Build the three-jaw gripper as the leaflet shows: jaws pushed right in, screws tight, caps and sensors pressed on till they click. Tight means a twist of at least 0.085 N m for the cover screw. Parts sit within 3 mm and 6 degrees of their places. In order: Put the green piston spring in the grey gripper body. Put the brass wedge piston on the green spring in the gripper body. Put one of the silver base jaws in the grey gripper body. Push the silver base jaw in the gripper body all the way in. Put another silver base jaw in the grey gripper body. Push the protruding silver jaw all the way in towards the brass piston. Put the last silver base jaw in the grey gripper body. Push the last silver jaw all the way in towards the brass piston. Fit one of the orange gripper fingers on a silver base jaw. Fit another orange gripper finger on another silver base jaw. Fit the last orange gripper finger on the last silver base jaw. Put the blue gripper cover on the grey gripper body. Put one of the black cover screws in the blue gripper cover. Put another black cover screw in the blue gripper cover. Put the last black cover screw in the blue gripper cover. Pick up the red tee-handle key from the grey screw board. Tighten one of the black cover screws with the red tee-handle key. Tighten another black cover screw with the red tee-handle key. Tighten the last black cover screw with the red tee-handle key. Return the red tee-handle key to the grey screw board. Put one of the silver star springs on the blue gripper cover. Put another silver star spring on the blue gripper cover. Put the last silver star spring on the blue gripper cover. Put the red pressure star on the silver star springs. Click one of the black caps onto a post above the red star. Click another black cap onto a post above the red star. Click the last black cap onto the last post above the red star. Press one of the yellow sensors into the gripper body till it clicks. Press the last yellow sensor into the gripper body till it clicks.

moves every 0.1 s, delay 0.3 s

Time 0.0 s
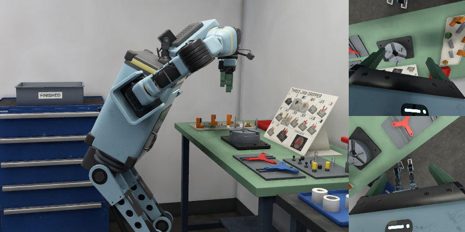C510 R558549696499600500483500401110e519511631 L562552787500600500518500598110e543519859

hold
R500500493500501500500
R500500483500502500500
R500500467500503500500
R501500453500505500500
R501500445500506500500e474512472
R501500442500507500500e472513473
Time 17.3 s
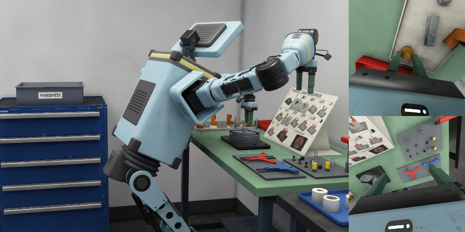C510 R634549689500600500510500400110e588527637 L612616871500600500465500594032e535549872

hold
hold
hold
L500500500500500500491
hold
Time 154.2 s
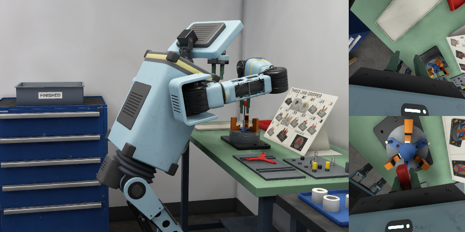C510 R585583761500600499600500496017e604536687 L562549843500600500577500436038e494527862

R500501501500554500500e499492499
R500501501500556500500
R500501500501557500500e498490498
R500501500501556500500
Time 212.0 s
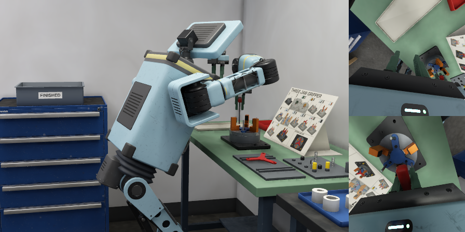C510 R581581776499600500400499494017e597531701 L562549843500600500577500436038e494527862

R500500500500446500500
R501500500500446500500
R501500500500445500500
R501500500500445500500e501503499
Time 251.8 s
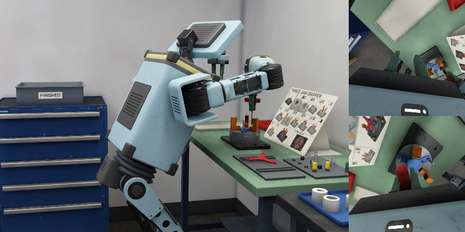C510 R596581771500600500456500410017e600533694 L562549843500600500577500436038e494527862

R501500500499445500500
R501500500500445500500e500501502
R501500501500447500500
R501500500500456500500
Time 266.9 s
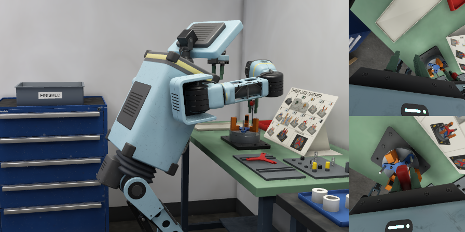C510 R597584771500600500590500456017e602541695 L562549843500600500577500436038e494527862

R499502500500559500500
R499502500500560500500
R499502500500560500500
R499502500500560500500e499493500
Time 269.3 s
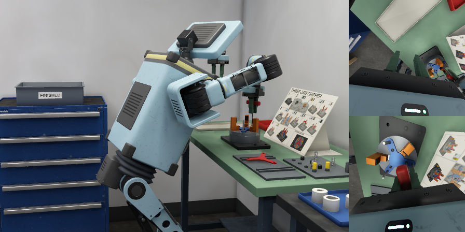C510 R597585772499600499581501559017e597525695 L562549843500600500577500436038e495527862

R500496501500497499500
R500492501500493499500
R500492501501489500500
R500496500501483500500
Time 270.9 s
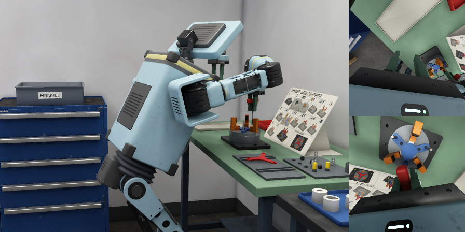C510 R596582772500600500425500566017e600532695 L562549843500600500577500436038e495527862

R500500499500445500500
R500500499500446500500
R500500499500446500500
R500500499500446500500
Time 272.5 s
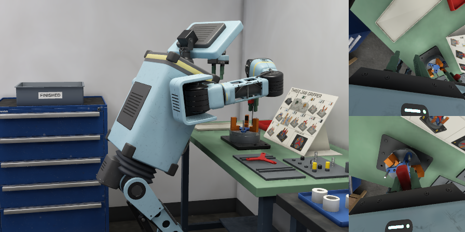C510 R597582771499600500582500442017e602541695 L562549843500600500577500436038e495527862

R500507499500499500500
R500506500500504500500
R500504500500524500500e499488497
R500502500500547500500e498481497
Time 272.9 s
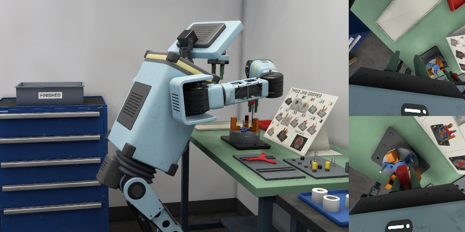C510 R597584771499600500593500463017e602542695 L562549843500600500577500436038e495527862

R500502499500557500500
R499502499500559500500
R499502500500559500500
R499502500500560500500
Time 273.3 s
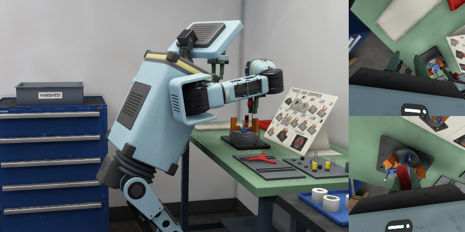C510 R597585771499600500558500418017e601537694 L562549843500600500577500436038e494527862

R499502500500560500500
R499502500500559500500e499493500
R499501501500559500500
R499501501500559500500
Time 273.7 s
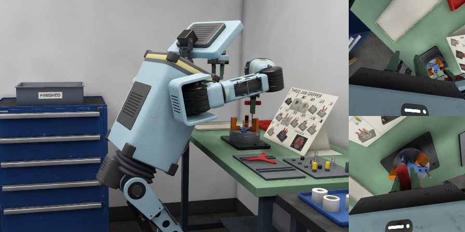C510 R597585771500600500484500401017e601536694 L562549843500600500577500436038e494527862

R499501501500559500500
R499501502501559500500e497490501
R499501502501560500500
R500501502501559500500
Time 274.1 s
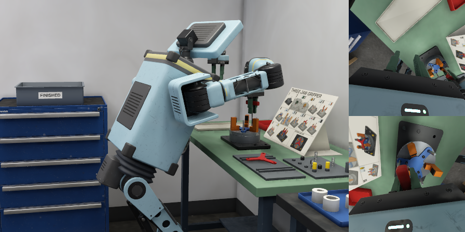C510 R596585771500600499413500450017e600533694 L562549843500600500577500436038e494527862

R500501502501559501500
R500501502501559501500
R500501502501559500500e496489500
R501501502501559500500
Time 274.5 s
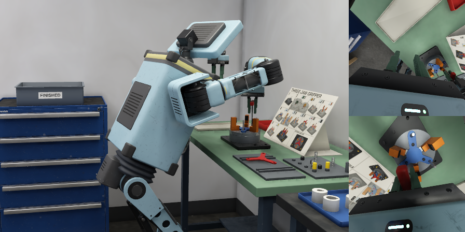C510 R596585772500600499411500546017e599528695 L562549843500600500577500436038e494527862

R501501501501559500500
R501501501501558500500
R501501501500558500500
R501501501500559500500
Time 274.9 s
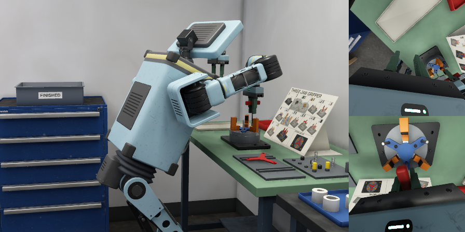C510 R597585772500600499469500595017e598525695 L562549843500600500577500436038e494527862

R501501501501559500500e493486501
R501501500501555500500
R501501500501534500500
R500501501500512499500
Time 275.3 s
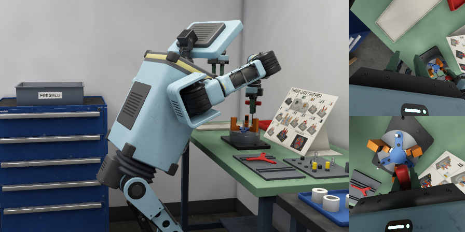C510 R597585772499600499554501584017e596521696 L562549843500600500577500436038e494527862

hold
R500501501501500500500
hold
hold
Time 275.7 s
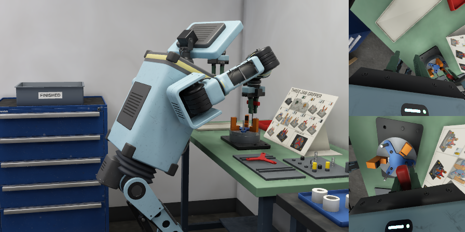C510 R597585772500600499584501555017e594517696 L562549843500600500577500436038e494527862

R501496501501497500500
R501492501500493500500
R500492501500488500500
R499495500500482500500
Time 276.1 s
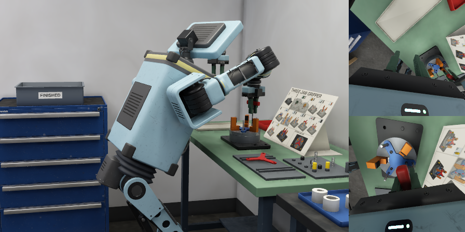C510 R597585772500600499584501555017e594517696 L562549843500600500577500436038e495527862

R500498500500468500500
R500500501500454500500
R499500501500447500500
R499500500500446500500
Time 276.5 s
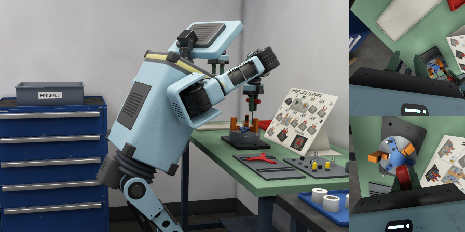C510 R597582772499600500569501572017e594517696 L562549843500600500577500436038e494527862

R499500500500446500500
R499500500500446500500
R499500500500446500500
R499500499500445500500e503507500
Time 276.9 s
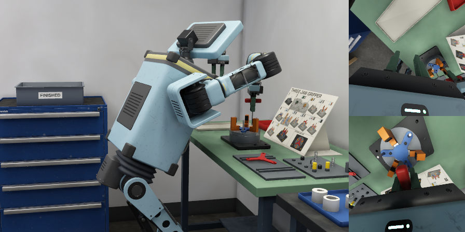C510 R597582772499600500497500600017e596522695 L562549843500600500577500436038e495527862

R499501499500445500500
R499500499500446500500
R499500499500446500500
R500500499500445500500
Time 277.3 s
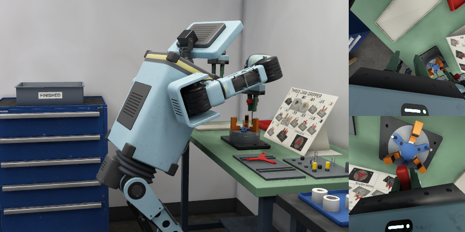C510 R596582772499600499419500558017e598527695 L562549843500600500577500436038e494527862

R500500499500445500500
R500500499500446500500e502505498
R500500499500446500500
R500500499500445500500
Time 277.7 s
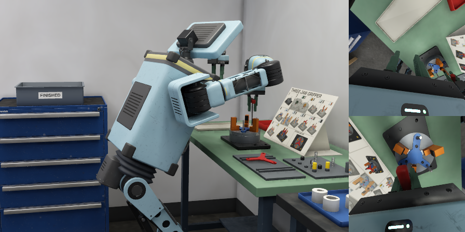C510 R596582772499600500402499480017e600531695 L562549843500600500577500436038e494527862

R501501499500445500500
R502500499500445500500
R501500499500446500500
R501500500500446500500
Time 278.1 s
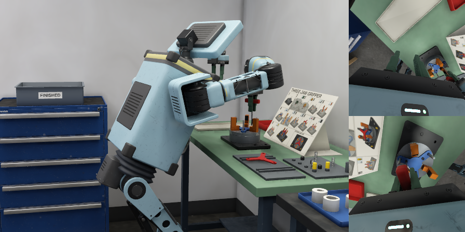C510 R596582771500600500439500421017e600533694 L562549843500600500577500436038e494527862

R501500500499445500500e500503501
R501500500499445500500
R501500501500446500500
R500500501500447500500
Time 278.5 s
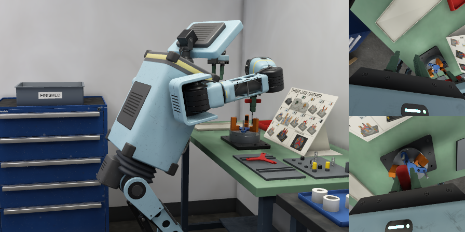C510 R597582771499600500516500401017e601536694 L562549843500600500577500436038e494527862

R500500501500456500500
R500500501500467500500
R500503500500481500500
R500506500
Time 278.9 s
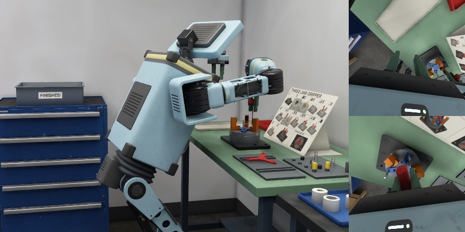C510 R597582771499600500581500442017e601538695 L562549843500600500577500436038e494527862

R501507500
R500506500500504500500
R500504500500524499500
R500502499500545499500e500495497
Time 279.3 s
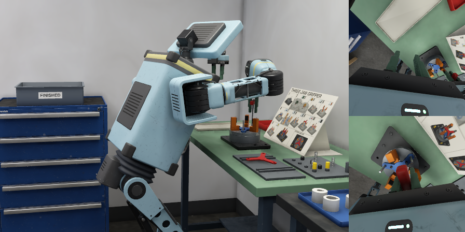C510 R597584772499600500593500463017e602540695 L562549843500600500577500436038e494527862

R500502499500555500500
R499502499500558500500
R499502500500558500500
R499502500500558500500
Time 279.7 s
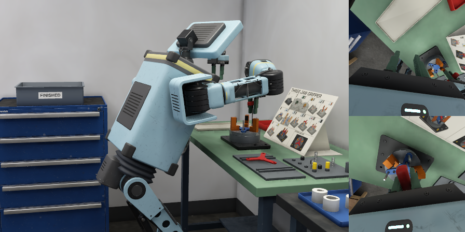C510 R597585771500600500568500426017e602539695 L562549843500600500577500436038e494527862

R499502500500558500500e499494499
R499502500500558500500
R499502500501558500500
R499502501501557500500
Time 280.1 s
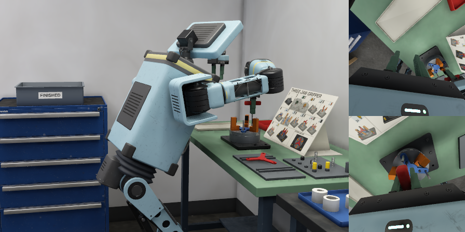C510 R597585771500600500478500402017e601537695 L562549843500600500577500436038e494527862

R499502501500557501500e498492500 Le499500500
R499502502500557501500
R499502502500557500500
R499502502500558500500
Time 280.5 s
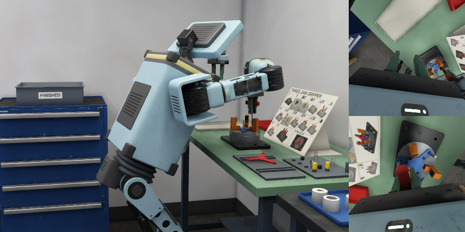C510 R596585771500600500417500444017e601535694 L562549843500600500577500436038e494527862

R500501502501558500500
R500501502501557500500
R500501502501557500500e497490499
R501501502501557500500
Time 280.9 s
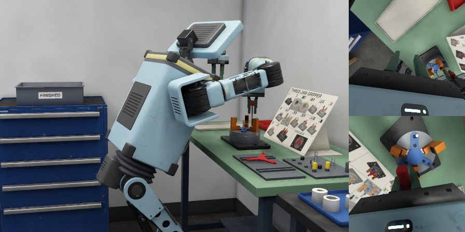C510 R596585772500600499403500526017e600531695 L562549843500600500577500436038e494527862

R501501502501557500500
R501501501501557500500
R501501501501558500500
R501501501501558500500
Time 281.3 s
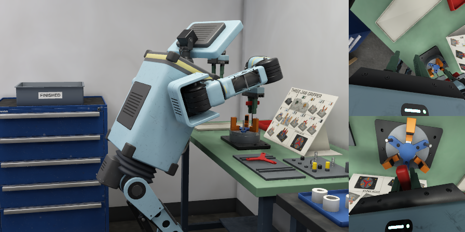C510 R597585772500600499466501594017e598527695 L562549843500600500577500436038e494527862

R501501501501557500500e495488500
R501501501501553500500
R501501501500533500500
R501501501500512500500
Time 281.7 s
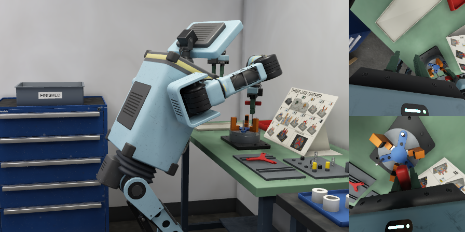C510 R597585772499600499549501587017e597523695 L562549843500600500577500436038e494527862

hold
hold
R500496501501497499500
R500492501501493499500
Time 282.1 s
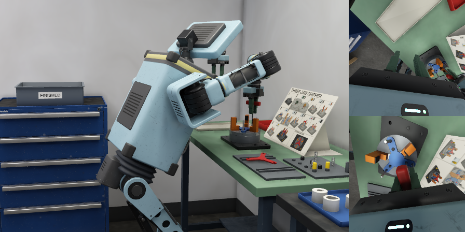C510 R597585772499600499572501569017e596521696 L562549843500600500577500436038e494527862

R500492501501488500500
R500496500500482500500
R500499500500466500500
R499499500500450500500
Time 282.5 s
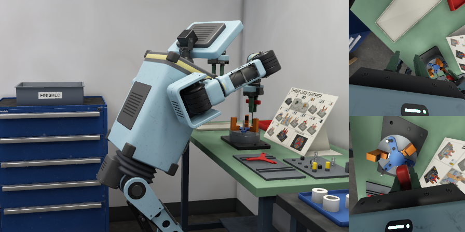C510 R597583772500600500568500574017e595520695 L562549843500600500577500436038e494527862

R499500500500443500500
R499500500500442500500
R499500500500441500500
R499500500500441499500e503508500
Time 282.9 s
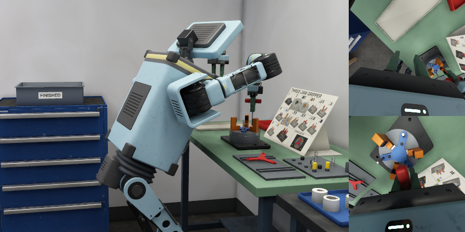C510 R597583772499600500516500599017e597523695 L562549843500600500577500436038e494527862

R499500499500441499500
R499500499500443500500
R499501499500453500500
R499501499500466500500
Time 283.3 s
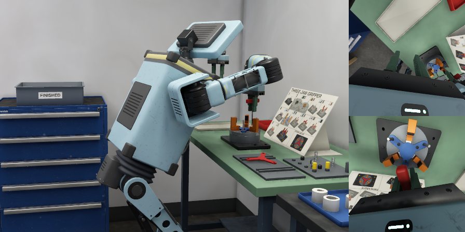C510 R596583772500600500426500567017e599528695 L562549843500600500577500436038e494527862

R499500500500481500500
hold
hold
hold
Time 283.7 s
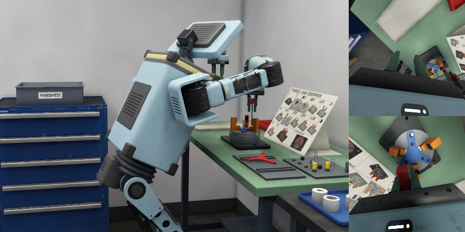C510 R596583772500600500402499521017e600531695 L562549843500600500577500436038e494527862

hold
hold
R500500500500499500500
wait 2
R500501499
